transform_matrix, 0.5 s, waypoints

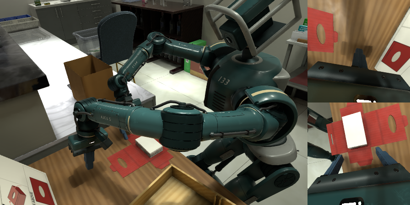R 441 38 34, -30 40 -86, 80 60 -1, 98. L 588 224 55, 16 11 -98, 79 59 20, 0. Base. Camera 354 718 600, 1 -84 -54, -100 2 -6
right matrix: -0.515 0.802 -0.305 0.441 0.695 0.598 0.400 0.038 0.502 -0.006 -0.865 0.034; gripper: 0.098
left matrix: -0.597 0.786 0.165 0.588 0.803 0.587 0.109 0.224 -0.011 0.197 -0.980 0.055; gripper: 0.000
base: 0.000 0.000 0.000

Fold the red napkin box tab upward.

right matrix: -0.523 0.795 -0.307 0.441 0.689 0.607 0.396 0.038 0.501 -0.004 -0.866 0.012
left matrix: -0.597 0.786 0.162 0.587 0.802 0.587 0.106 0.224 -0.012 0.193 -0.981 0.056
